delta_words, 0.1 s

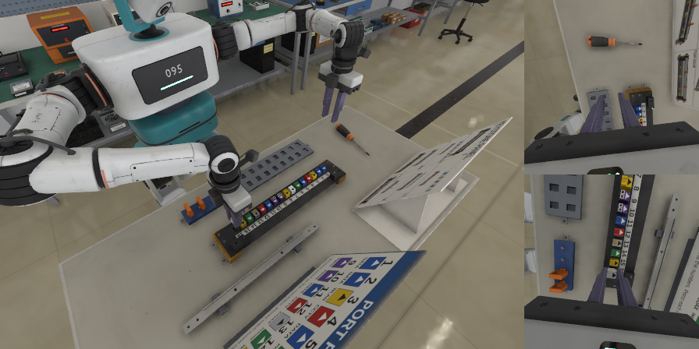R -87 588 334, 0 100 0, 61 0 -79, 21. L 232 497 692, 0 100 0, 61 0 -79, 32. Base. Camera 679, -1 76 65, 100 1 0

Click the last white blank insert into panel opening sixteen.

R left 1 down 15 near 6 tipaway 0 close 21 L right 0 B500500500
